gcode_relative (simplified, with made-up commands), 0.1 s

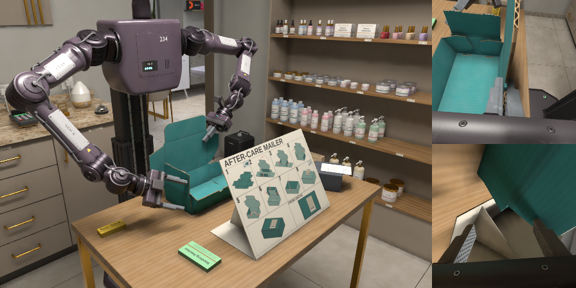R 458 -153 902, 43 82 -38, -50 57 65, 79. L 291 97 990, 0 -81 -59, -100 -1 1, 3. Base. Camera 1246 -743 1454, -68 64 -36, 69 73 0

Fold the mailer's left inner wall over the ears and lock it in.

T1 G91 G1 X1.0 Y5.8 Z0.9 A1.7 B-2.4 C0.5 S85.1
T2 G91 G1 X0.0 Y0.0 Z0.0 A0.0 B0.0 C0.0 S0.0
